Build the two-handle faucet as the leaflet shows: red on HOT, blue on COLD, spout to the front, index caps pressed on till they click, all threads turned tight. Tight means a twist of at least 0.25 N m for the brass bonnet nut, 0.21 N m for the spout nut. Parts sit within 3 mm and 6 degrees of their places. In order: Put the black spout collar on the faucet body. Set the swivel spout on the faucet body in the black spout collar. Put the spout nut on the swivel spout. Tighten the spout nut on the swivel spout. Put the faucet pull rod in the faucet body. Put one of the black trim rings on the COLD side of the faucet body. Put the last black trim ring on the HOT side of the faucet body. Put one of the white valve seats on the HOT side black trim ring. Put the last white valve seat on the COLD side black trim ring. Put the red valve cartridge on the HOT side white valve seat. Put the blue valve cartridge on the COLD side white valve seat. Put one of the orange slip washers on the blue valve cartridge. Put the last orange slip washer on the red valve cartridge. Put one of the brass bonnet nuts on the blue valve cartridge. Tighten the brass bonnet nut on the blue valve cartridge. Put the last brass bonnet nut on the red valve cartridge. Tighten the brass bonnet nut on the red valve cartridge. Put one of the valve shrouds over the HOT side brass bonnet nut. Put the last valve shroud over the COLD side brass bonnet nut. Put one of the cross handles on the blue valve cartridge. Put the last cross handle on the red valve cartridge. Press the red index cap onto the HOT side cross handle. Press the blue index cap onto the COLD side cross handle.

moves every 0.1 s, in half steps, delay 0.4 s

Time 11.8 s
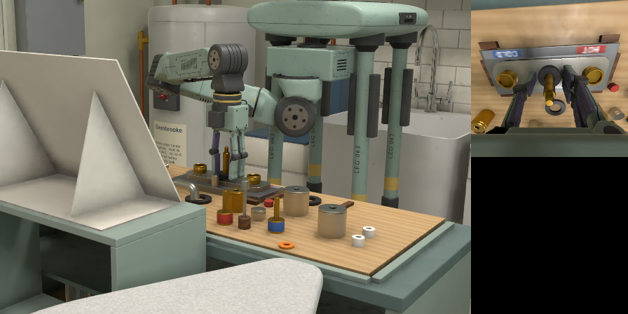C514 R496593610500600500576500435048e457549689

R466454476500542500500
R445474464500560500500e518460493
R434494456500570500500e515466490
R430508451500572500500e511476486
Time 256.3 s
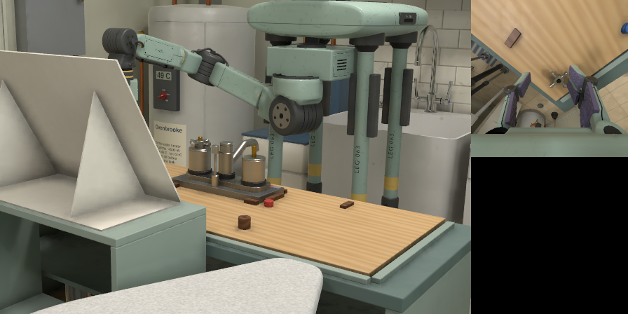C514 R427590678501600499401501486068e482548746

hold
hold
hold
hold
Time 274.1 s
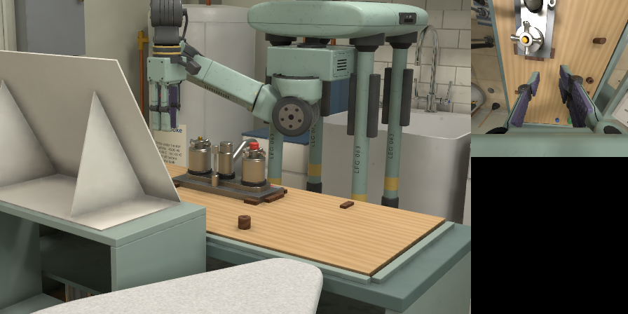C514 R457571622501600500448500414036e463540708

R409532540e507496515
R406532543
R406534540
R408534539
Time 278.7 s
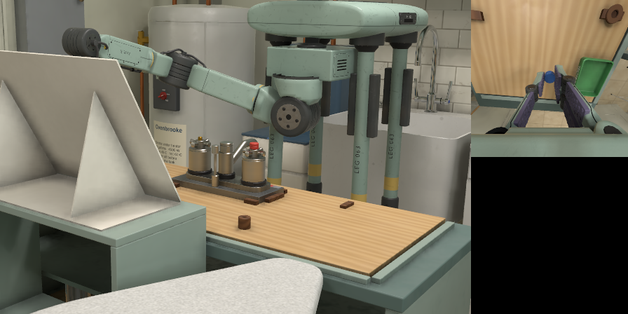C514 R412587644499600500448499414018e463548716

R596468469
R600466468
R600466468
R597468468
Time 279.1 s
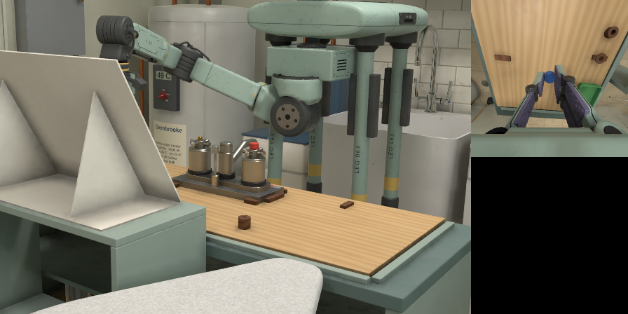C514 R435579636499600500448499414018e466542718

R597470468e493490469
R597478468e490496465
R594490467
R577506474
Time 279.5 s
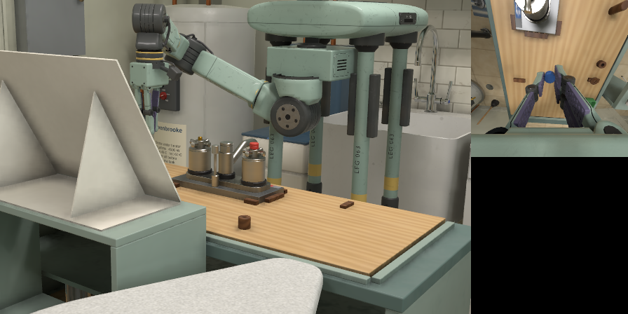C514 R456572630499600500448500414018e468535715

R551518484
R524516491
R507506497
hold
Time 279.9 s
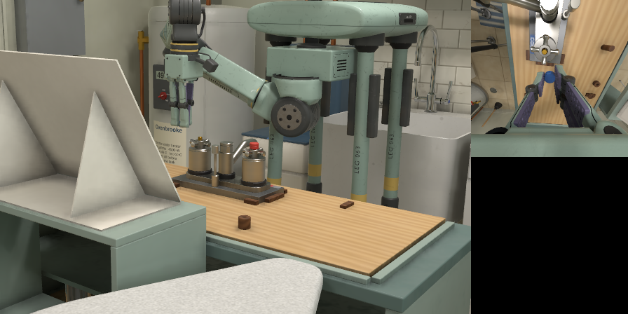C514 R476568623499600500448500414018e467533709

hold
hold
hold
hold
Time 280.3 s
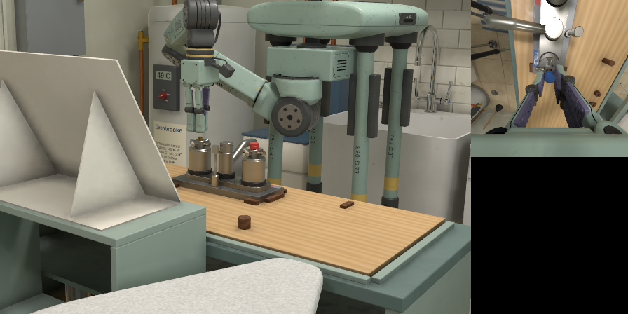C514 R481571622500600500448500414018e466533708

R500502500
R501504502
R501508502
R501510502
R502510499
R502510499
R500512500
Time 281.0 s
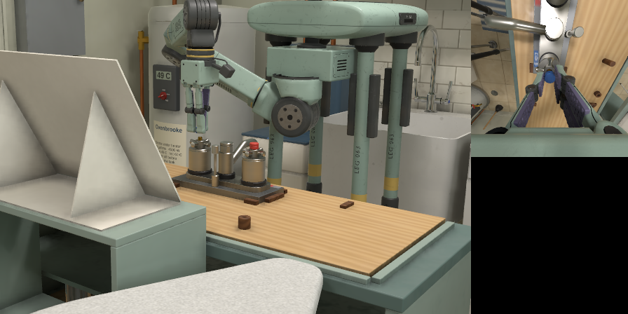C514 R481571622500600500448500414018e466533708

R498512501
R500512500
R500512500
R500512500
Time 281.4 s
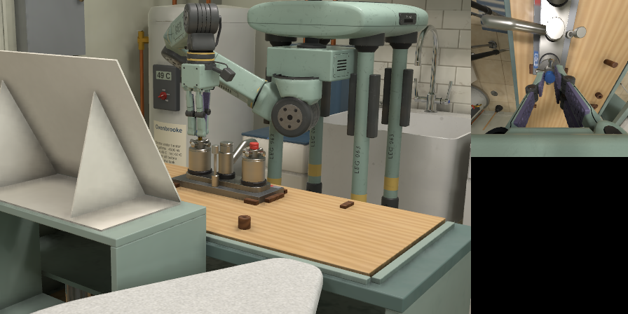C514 R481574622500600500448500414018e466534708

R500512500
hold
R502512499
hold
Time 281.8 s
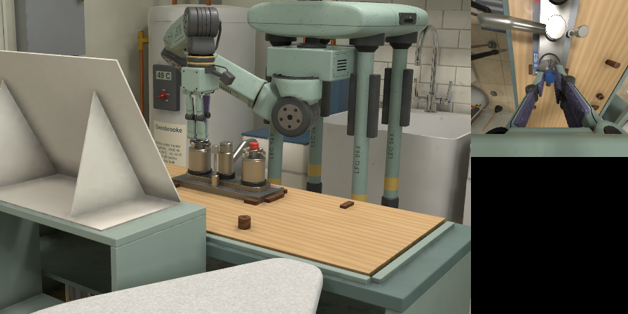C514 R481575622500600500448500414018e466535708

hold
R499502498
hold
hold
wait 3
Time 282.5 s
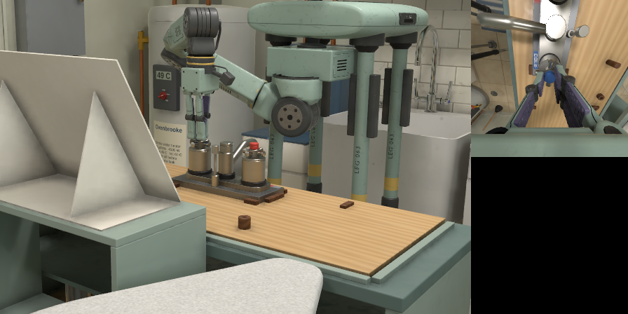C514 R481575622500600500448500414018e466535708

R500500500
hold
hold
hold
R500500500500500500510
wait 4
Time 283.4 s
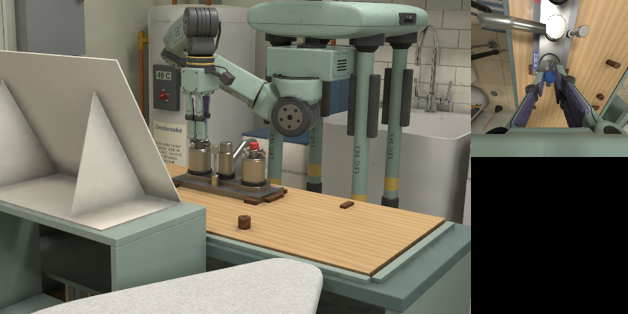C514 R481575622500600500448500414019e466535708

hold
R500478500
R500454500500500500540
R502436499500500500540
R502428499500500500540
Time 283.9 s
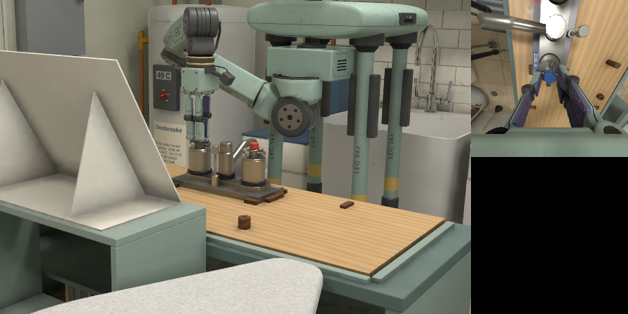C514 R481575622500600500448500414028e466535708

R500424500500500500540e500488477
R500426500500500500540e495496471
R499438498500500500533
R500454500
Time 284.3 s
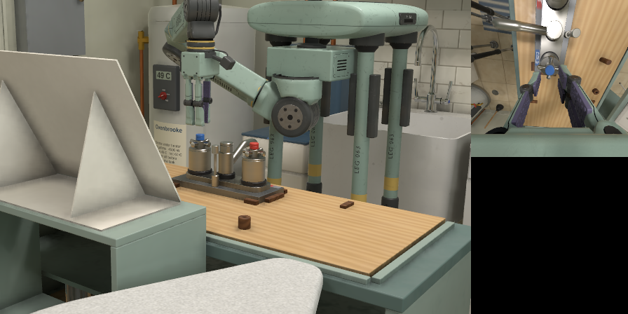C514 R481562622500600500448500415039e468530706

R500474500
hold
hold
hold
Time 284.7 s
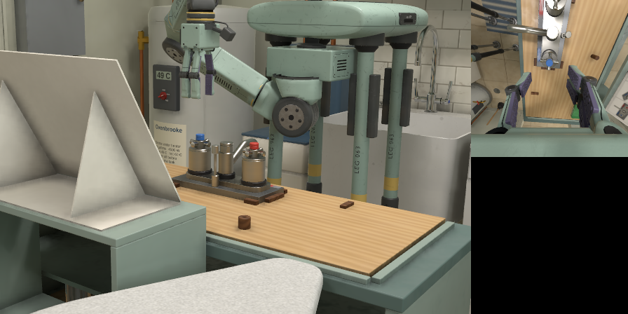C514 R481549622500600500448500415074e468528702

hold
hold
hold
hold
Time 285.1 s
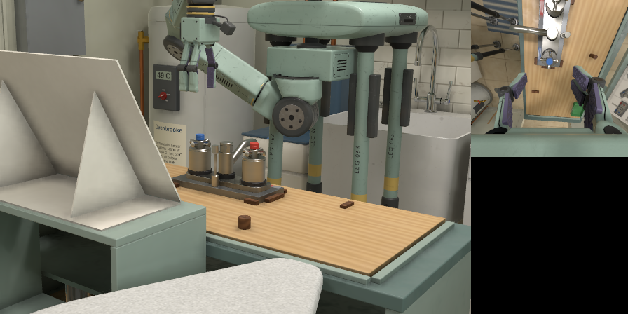C514 R481548622500600500448500415080e468527702

hold
hold
hold
hold
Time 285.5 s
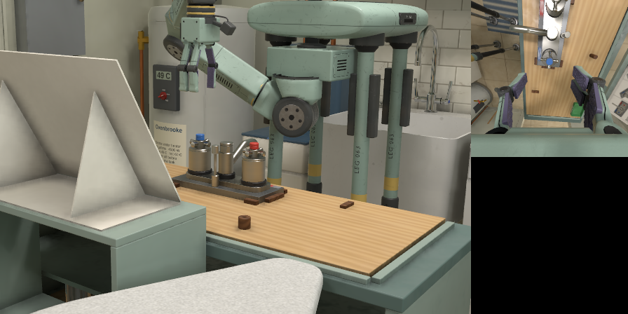C514 R481548622500600500448500415080e468527702

hold
hold
hold
hold
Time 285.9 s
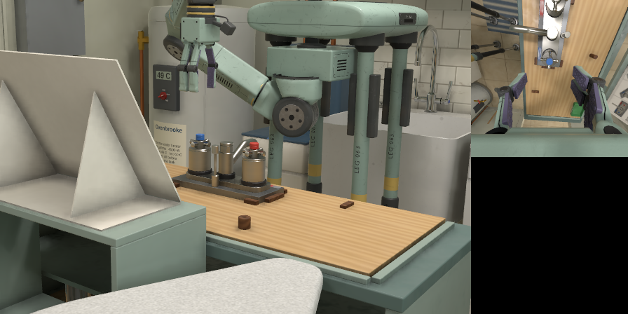C514 R481548622500600500448500415080e468527702

done
